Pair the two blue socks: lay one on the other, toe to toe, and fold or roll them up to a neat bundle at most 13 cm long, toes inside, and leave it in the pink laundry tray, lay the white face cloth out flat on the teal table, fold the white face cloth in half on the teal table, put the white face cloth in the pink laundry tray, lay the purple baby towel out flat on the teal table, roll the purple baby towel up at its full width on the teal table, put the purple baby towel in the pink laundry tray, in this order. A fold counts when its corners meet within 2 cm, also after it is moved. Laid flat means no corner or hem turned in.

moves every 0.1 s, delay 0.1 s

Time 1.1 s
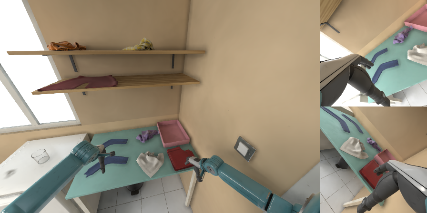C528 R549672351500600500460500592096t515488623i521606624m504606625e597605270 L421635344500600500540500409096t515512623i521394624m504394625e403592253 E476528

hold
E510510
E532535
E560566
E580588
E581589
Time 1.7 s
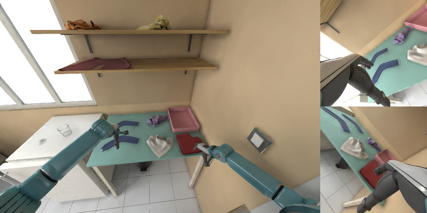C545 R579666336500600500484500599096t515488623i521606624m504606625e605599245 L453629361500600500516500401096t515512623i521394624m504394625e412586278 E490544

E562568
hold
hold
hold
hold
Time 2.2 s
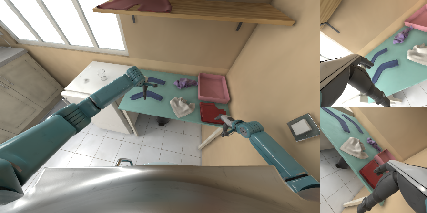C555 R595662323500600500500500600096t515488623i521606624m504606625e606595230 L475625368500600500500500400096t515512623i521394624m504394625e422582293 E500555

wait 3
B503500501
B511501503
B522502505
B533502508
B543503511
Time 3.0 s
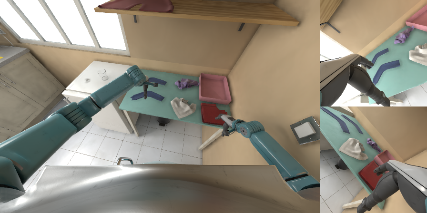C555 R595662323500600500500500600096t515488623i521606624m504606625e606595230 L475625369500600500500500400096t515512623i521394624m504394625e422582294 E500555

B551504513
B558504514
B562504516
B563505516
B563505516
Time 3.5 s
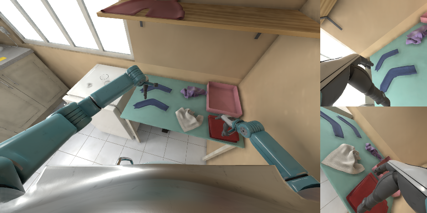C555 R595662323500600500500500600096t515488623i521606624m504606625e606595234 L475625368500600500500500400096t515512623i521394624m504394625e421582297 E500555

B561505515
B556504514
B549504513
B542503511
B532502508
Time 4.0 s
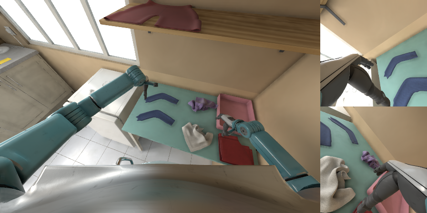C555 R595663323500600500500500600096t515488623i521606624m504606625e606595229 L475625368500600500500500400096t515512623i521394624m504394625e422582293 E500555

B521501505
B510501503
hold
hold
hold
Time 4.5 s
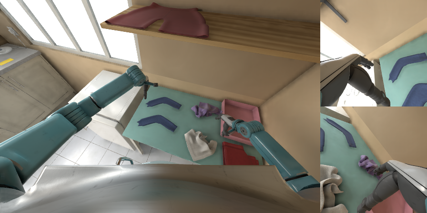C555 R595662323500600500500500600096t515488623i521606624m504606625e606595230 L475625368500600500500500400096t515512623i521394624m504394625e422582293 E500555

hold
hold
hold
hold
R484491511501499500500t500504501i500497501m500496500 L490503496501502500500t500497501i500503501m500504500
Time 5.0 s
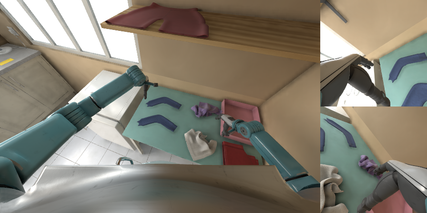C555 R595662323500600500500500600096t515488623i521606624m504606625e606595230 L475625368500600500500500400096t515512623i521394624m504394625e422582293 E500555

R468482523503499500500t500509501i500491501m500491500 L480506493503504500500t500491501i500509501m500509500
R461477528503499500500t500511501i500489501m500488500 L474507493503506499500t500489501i500511501m500512500
R461477527503498500500t500512500i500488500m500488500 L474507492503506499500t500488500i500512500m500512500
R462477527503498500500t500512500i500489500m500488500 L476506492503505499500t500489500i500511500m500512500
R463478527503498500500t500512500i500489500m500488500 L477507492503505500500t500488500i500511500m500512500
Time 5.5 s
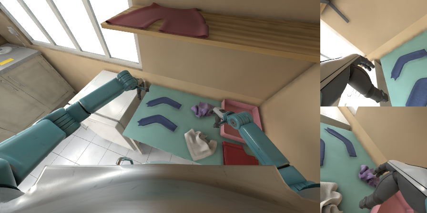C555 R579653335500600505498495600076t515501624i521592625m504593625e598602240 L465628365501600505491505401076t515499624i521408625m504407625e408585286 E500555

R462478527503498500500t500514500i500489500m500488500 L475507492503505500500t500486500i500511500m500512500
R461478527503498500500t500513500i500489500m500488500 L474507492503505499500t500488500i500511500m500512500
R462478527503499500500t500511500i500488500m500488500 L475507492503506499500t500489500i500512500m500512500
R463479527503499501500t500501500i500498500m500499500 L476507492503506500500t500499500i500502500m500501500
R462478527504498501500t501511498i500492499m500496499 L476507493503505500500t501489498i500508499m500504499
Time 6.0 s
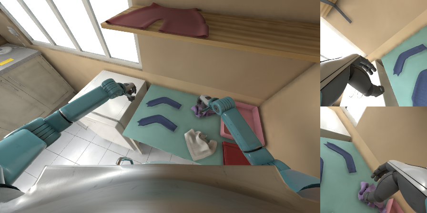C555 R556640352499599511495489599040t515519624i521574626m504574625e585605256 L450632361502599511480512403041t515482625i521426626m504426625e395584277 E500555

R465479525504498500500t500501500i500497500m500497500 L478507493502504499500t500499500i500503500m500503500
R478487515t500503500 L486504495501503499500t500497500
R492496505t500507499i500494499m500497500 L495501498t500494499i500505499m500502499
Rt499500500i500500499m500499500 Lt501483496i500512497m500505498
Rt500499500i500501500 Lt499500500i500499500m500500501
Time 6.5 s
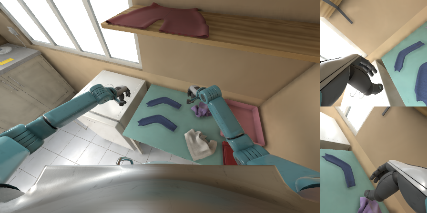C555 R546634359499599514493486599029t515526624i521569625m504571625e578604263 L444634359504599513476514404030t516475624i521431625m504429625e390582273 E500555

Lm500499501
hold
L499501500
hold
hold
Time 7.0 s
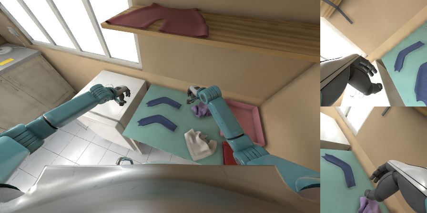C555 R546634359499599514493486599033t515523624i521571625m504571625e578604263 L444634359504599513476514404033t514477624i521429625m504429625e390583273 E500555

hold
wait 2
R500499500 L500499501
Re501503502 Le497500502
Re501506503 Le496502502
Re501508503 Le496505501
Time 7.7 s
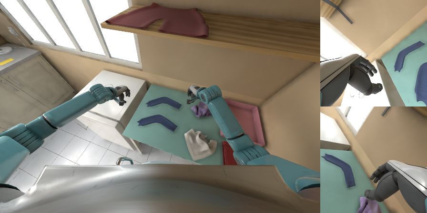C555 R546632359499599514493486599033t515523624i521571625m504571625e578604264 L444632359504599513476514404033t514477624i521429625m504429625e389581273 E500555

Re501508503 Le497506501
Re501510504 Le496507501
R500499500e502512505 Le496509502
Re502513506 L500499500e496510502
Re501514507 Le496511502
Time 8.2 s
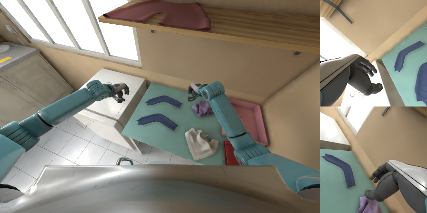C555 R546626358499599514493486599033t515523624i521571625m504571625e579604265 L444626358504599513476514404033t514477624i521429625m504429625e387580274 E500555

Re501515507 Le496511503
Re501516508 Le496512504
Re501516509 Le496513504
Re501516509 Le496513504
Re501516510 Le496513504
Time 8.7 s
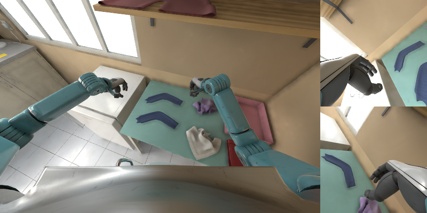C555 R546615357499599514493486599033t515523624i521571625m504571625e580601268 L444615357504599513476514404033t514477624i521429625m504429625e385575275 E500555

Re500516511 Le496513505
Re500516511 Le497514505
Re500515511 Le497514505
Re500515512 Le497513505
Re500515512 Le497513506
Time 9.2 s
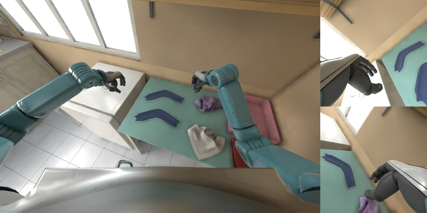C555 R546604356499599514493486599033t515523624i521571625m504571625e580599273 L444604356504599513476514404033t514477624i521429625m504429625e383572276 E500555

Re499515513 Le498514506
Re499515513 Le498514506
Re499514514 Le498514506
Re499514514 L500500500e498513507
Re499513514 Le499514507
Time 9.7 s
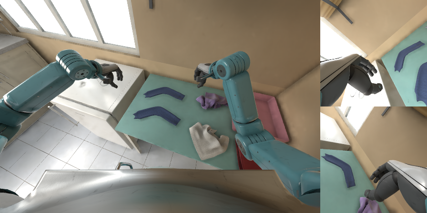C555 R546593353499599514493486599033t515523624i521571625m504571625e579596277 L444593353504599513476514404033t514477624i521429625m504429625e382568277 E500555

Re499513514 Le499513507
Re499510512 L500500500e499511506
R500501500e499508509 Le499509505
Re499506507 Le500507504
Re499505506 L500501500e500506504
